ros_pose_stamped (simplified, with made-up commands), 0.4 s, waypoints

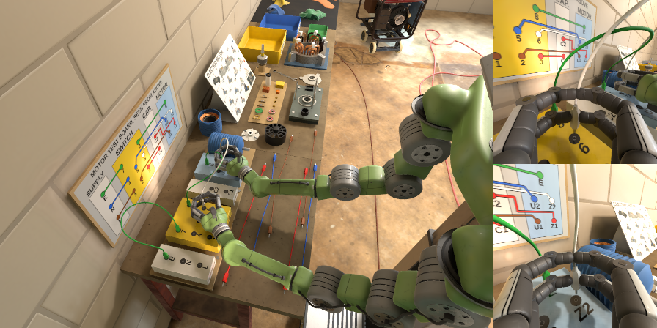R 726 -333 123, 82 -57 0, -57 -82 0, 0, tips 19 -8 130, 18 4 131, -18 12 130, -18 -11 130. L 726 -89 126, 71 -70 0, -70 -71 0, 0, tips 20 6 130, 18 -4 130, -18 -11 129, -18 13 129. Base. Camera 400 466 1042, 17 -63 -76, -97 -24 -1
right_pose: {position: {x: 0.7261, y: -0.3327, z: 0.1234}, orientation: {x: 0.675, y: -0.211, z: 0.675, w: 0.211}}
right_gripper: {position: 0.0000}
right_thumb: {thumb_x: 0.0193, thumb_y: -0.0080, thumb_z: 0.1299}
right_index: {index_x: 0.0184, index_y: 0.0042, index_z: 0.1313}
right_middle: {middle_x: -0.0184, middle_y: 0.0123, middle_z: 0.1305}
right_ring: {ring_x: -0.0184, ring_y: -0.0114, ring_z: 0.1299}
left_pose: {position: {x: 0.7261, y: -0.0895, z: 0.1264}, orientation: {x: 0.655, y: -0.269, z: 0.653, w: 0.269}}
left_gripper: {position: 0.0000}
left_thumb: {thumb_x: 0.0196, thumb_y: 0.0060, thumb_z: 0.1298}
left_index: {index_x: 0.0184, index_y: -0.0042, index_z: 0.1297}
left_middle: {middle_x: -0.0184, middle_y: -0.0112, middle_z: 0.1288}
left_ring: {ring_x: -0.0184, ring_y: 0.0126, ring_z: 0.1291}
base: {forward: 0.0000, left: 0.0000, turn_left: 0.000}

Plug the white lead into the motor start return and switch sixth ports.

right_pose: {position: {x: 0.7249, y: -0.3323, z: 0.1152}, orientation: {x: 0.681, y: -0.220, z: 0.666, w: 0.208}}
right_thumb: {thumb_x: 0.0183, thumb_y: 0.0144, thumb_z: 0.1104}
right_index: {index_x: 0.0184, index_y: -0.0306, index_z: 0.0947}
right_middle: {middle_x: -0.0184, middle_y: -0.0228, middle_z: 0.0980}
right_ring: {ring_x: -0.0184, ring_y: 0.0236, ring_z: 0.0975}
left_pose: {position: {x: 0.7246, y: -0.0877, z: 0.1187}, orientation: {x: 0.655, y: -0.269, z: 0.653, w: 0.268}}
left_thumb: {thumb_x: 0.0188, thumb_y: -0.0173, thumb_z: 0.1095}
left_index: {index_x: 0.0184, index_y: 0.0282, index_z: 0.0963}
left_middle: {middle_x: -0.0184, middle_y: 0.0218, middle_z: 0.0997}
left_ring: {ring_x: -0.0184, ring_y: -0.0214, ring_z: 0.0996}
base: {forward: 0.0000, left: 0.0002, turn_left: 0.000}
